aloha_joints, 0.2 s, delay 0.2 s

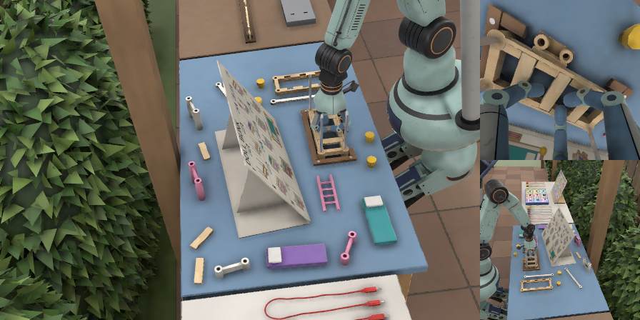R joints -25 6 138 -15 23 -52, 271 133 36, 4 0 -100, 1 100 0, 25, tips 0 -34 141, 12 7 132, -11 8 134. Torso joints 150. Base. Camera 520 1328 1164, 1 -70 -71, -99 8 -10
[-0.440, 0.110, 2.413, -0.253, 0.407, -0.904, 0.18, 0.000, -0.034, 0.141, 0.012, 0.007, 0.132, -0.011, 0.008, 0.134, 0.150, 0.000, 0.000, 0.000]

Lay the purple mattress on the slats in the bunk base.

[-0.464, -0.062, 2.353, -0.187, 0.645, -0.672, 0.32, 0.000, -0.031, 0.133, 0.026, 0.015, 0.133, -0.026, 0.015, 0.133, 0.150, 0.000, 0.000, 0.000]
